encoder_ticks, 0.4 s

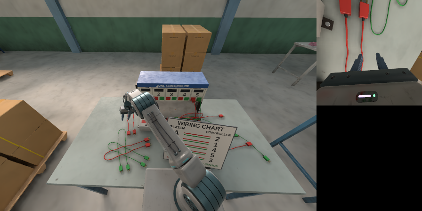R joints -39 64 -10 63 -143 -57 -13, 567 440 49, -19 32 -93, -41 83 37, 40. Torso joints 601. Base. Camera 5 151 765, 71 1 -70, 1 -100 0
1607,2777,1939,2764,416,1394,1897,40,601,0,0,2048

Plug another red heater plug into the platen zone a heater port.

1556,2881,1785,2597,414,968,2079,40,601,0,0,2048
